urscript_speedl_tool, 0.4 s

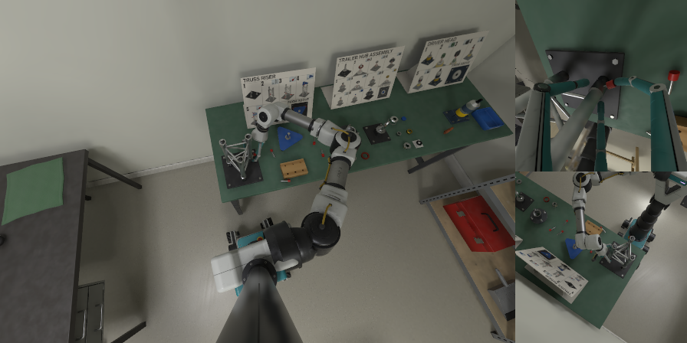R -37 1006 485, -28 92 -27, 93 19 -31, 55, tips 0 -33 199, 31 19 199, -28 16 199. Base. Camera 1866, 0 93 36, 100 0 0

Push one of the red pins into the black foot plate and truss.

speedl(in_tool([-0.011, -0.007, 0.005, 0.00, 0.00, 0.00]), a=5)
rq_move(178)
set_thumb([0.000, 0.018, 0.003])
set_index([-0.004, -0.003, 0.000])
set_middle([0.016, -0.007, 0.003])
set_base([0.000, 0.000, 0.000])
